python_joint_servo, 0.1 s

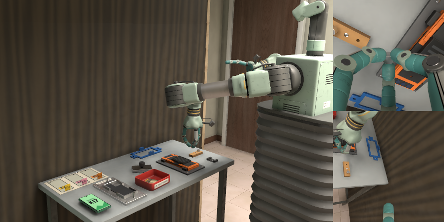R joints 47 40 -25 131 -123 75 -115, 469 -62 391, 41 85 -32, 91 -39 13, 142, tips 0 -82 147, 71 41 147, -71 41 147. L joints 75 40 -94 101 104 -95 69, 485 196 82, 1 0 -100, -92 39 -1, 8, tips 0 11 146, 10 -6 146, -11 -7 146. Torso joints 490. Camera -660 1285 648, 75 -61 -25, -63 -78 1
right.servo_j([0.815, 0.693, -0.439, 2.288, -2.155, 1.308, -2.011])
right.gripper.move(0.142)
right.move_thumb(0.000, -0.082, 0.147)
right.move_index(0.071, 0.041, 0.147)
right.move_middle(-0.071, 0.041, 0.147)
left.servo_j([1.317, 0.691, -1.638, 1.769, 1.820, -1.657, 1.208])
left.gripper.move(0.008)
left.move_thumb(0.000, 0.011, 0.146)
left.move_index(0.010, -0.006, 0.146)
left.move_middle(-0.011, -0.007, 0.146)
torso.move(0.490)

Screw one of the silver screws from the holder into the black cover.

right.servo_j([0.815, 0.693, -0.440, 2.287, -2.156, 1.309, -2.012])
left.servo_j([1.347, 0.832, -1.707, 1.912, 1.794, -1.595, 1.885])
left.gripper.move(0.000)
left.move_thumb(0.000, 0.001, 0.141)
left.move_index(-0.003, 0.003, 0.138)
left.move_middle(0.001, 0.000, 0.138)
